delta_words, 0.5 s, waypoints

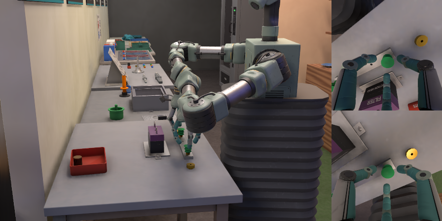R 62 513 1599, 0 100 1, 81 0 59, 53, tips 0 -34 146, 30 17 146, -30 17 146. L 82 514 1395, 0 100 0, 10 0 -100, 54, tips 0 35 147, 30 -17 147, -30 -17 147. Base. Camera 579, 0 27 96, 100 1 0

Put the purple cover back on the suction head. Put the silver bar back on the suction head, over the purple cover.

R right 1 down 51 away 1 tipaway 0 close 9t500504500i496498500m504498500 L left 1 down 50 close 11t500495500i494503500m505503500 B500500500
